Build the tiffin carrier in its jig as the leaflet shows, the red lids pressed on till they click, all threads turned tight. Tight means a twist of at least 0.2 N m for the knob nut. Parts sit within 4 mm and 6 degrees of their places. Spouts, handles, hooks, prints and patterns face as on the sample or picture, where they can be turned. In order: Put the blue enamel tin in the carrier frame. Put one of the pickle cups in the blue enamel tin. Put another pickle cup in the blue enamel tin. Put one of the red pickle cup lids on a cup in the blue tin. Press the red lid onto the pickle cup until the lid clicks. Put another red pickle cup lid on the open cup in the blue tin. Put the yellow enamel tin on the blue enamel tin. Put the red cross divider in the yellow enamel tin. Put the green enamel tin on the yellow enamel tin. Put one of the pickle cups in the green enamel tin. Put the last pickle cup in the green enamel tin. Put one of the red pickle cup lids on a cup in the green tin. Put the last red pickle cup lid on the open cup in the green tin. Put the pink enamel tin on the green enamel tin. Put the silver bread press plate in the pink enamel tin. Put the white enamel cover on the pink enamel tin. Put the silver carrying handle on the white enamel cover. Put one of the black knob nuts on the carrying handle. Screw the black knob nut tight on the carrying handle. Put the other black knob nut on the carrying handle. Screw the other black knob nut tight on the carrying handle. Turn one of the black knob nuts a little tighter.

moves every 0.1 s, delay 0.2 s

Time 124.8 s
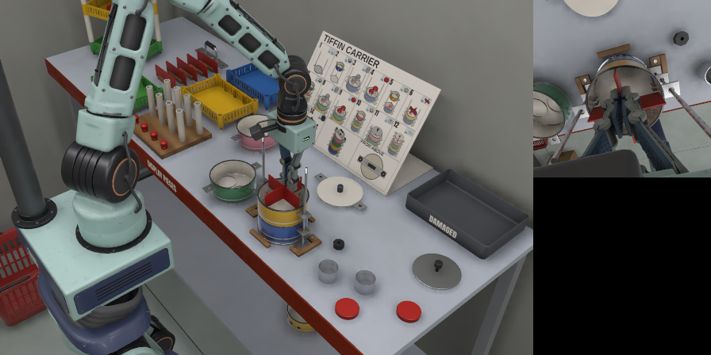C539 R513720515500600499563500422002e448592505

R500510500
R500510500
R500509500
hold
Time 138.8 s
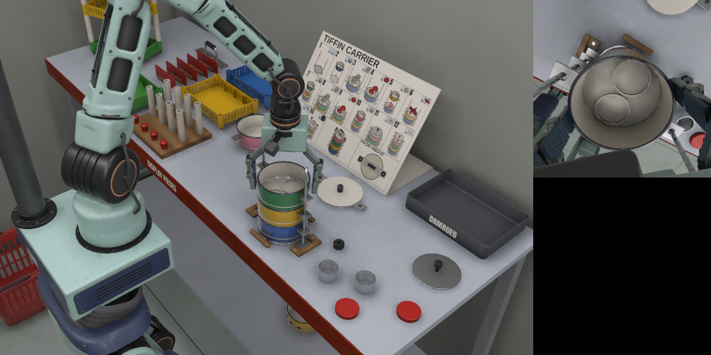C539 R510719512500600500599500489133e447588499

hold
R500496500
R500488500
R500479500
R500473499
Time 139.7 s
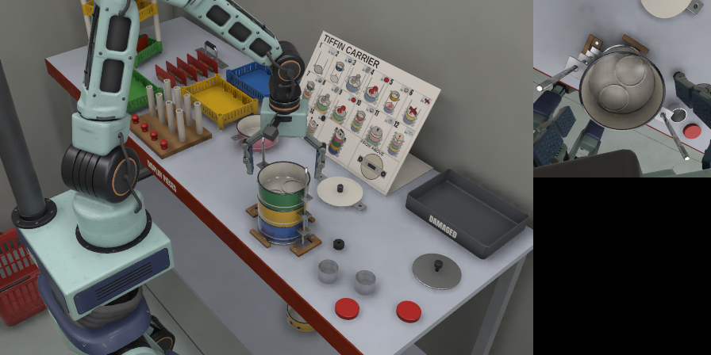C539 R510708512501600500599499490138e442585492

hold
hold
hold
R500491500500500500460
R500480500500501500460
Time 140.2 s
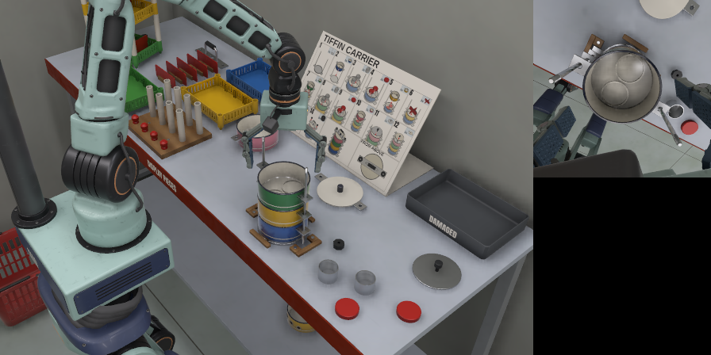C539 R510705512500600500599500490138e440584492

R502468497500502500460
R504460493500504501460
R509460484500510501460
R514466475500515500460
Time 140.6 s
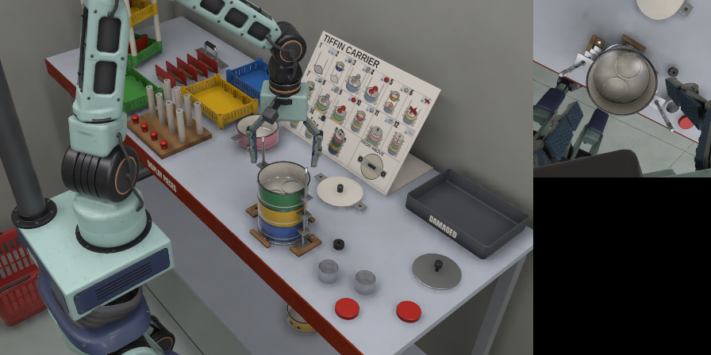C539 R510697511501600500599499488113e438582487

R518486468500518500473
R520509465500518501500
R521526465500518501500
R520534467499518500500
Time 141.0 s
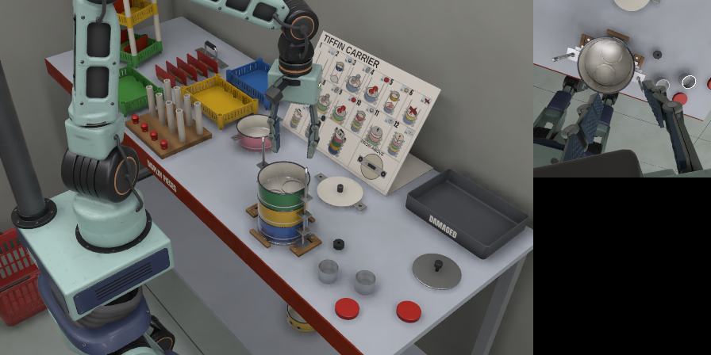C539 R515684502501600501595500469057e436581480

R519536468499518500500
R519537469500518500500
R518538470500518499500e533517520
R516538472499517499500
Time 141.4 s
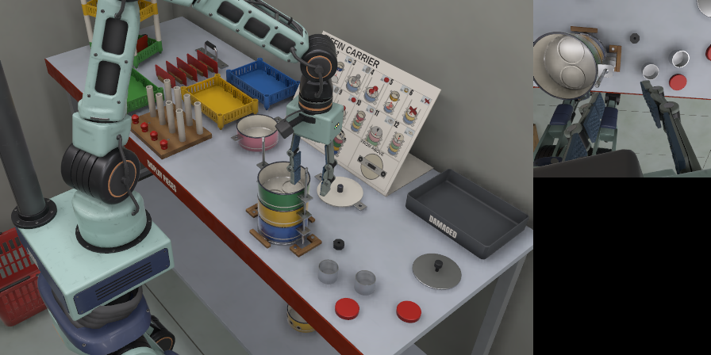C539 R524697487499600500583501444058e447585489

R513541477499515499500
R511543482500511499500
R507543488500506499500
R505540493
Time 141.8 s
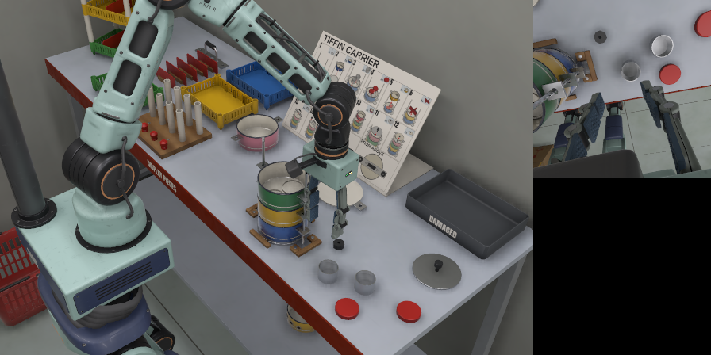C539 R531714475499600500566501425058e462593497

R502529497
R500519499
R500509500e504505504
hold
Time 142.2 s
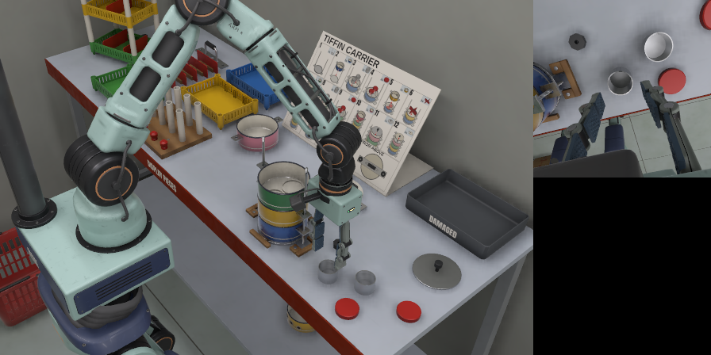C539 R533731471499600500562501422058e474601498

hold
hold
R500509501
R499518503
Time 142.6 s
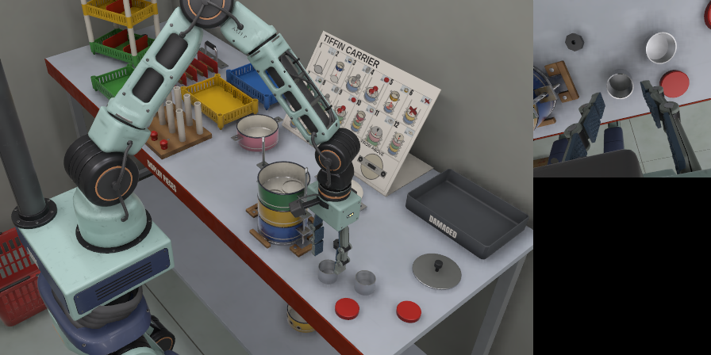C539 R533734471500600500562500422058e475602499

R499522502
R500518501
R500510500
hold
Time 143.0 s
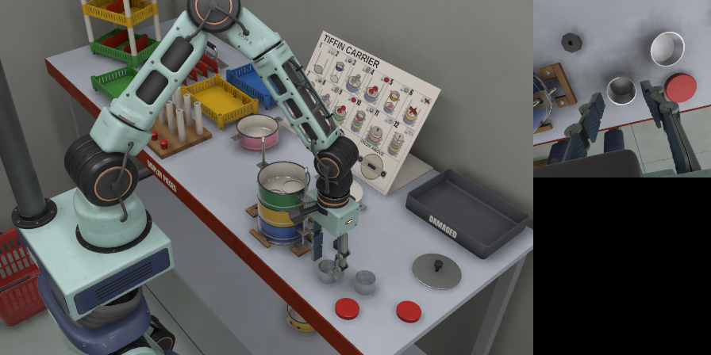C539 R532740472500600500562500422058e478605499

hold
R500500500
R500500500500501500460
R500500500500501500460
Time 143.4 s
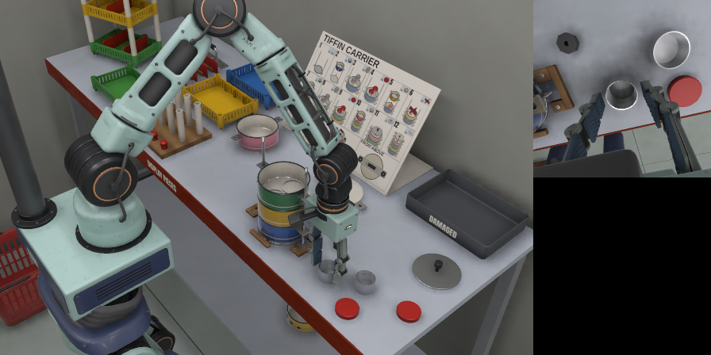C539 R532742472500600500562500422058e480606499

R500500500500500500460
R500500500500500500460
R500500500500500500490
R500500500500500500490
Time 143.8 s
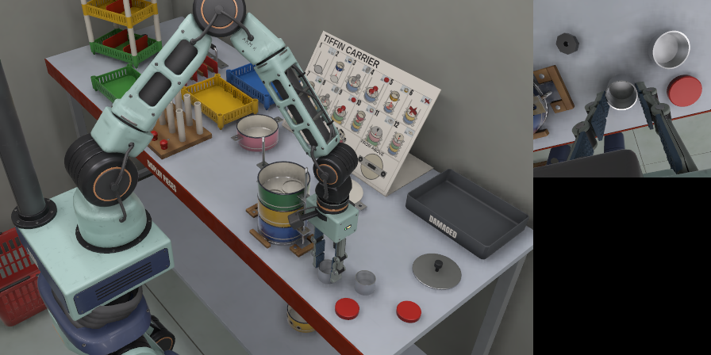C539 R532742472500600500562500421043e480606499

R500500500500500500490
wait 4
R499491500
R497480501
R489469504
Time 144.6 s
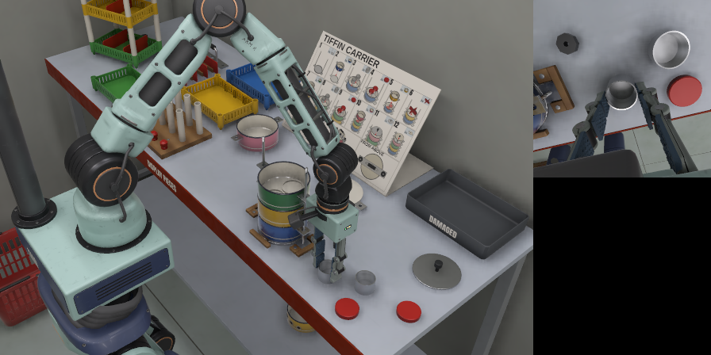C539 R532742472500600500562500421042e480606499

R481461506
R476457507e458473498
R474456508
R474456508
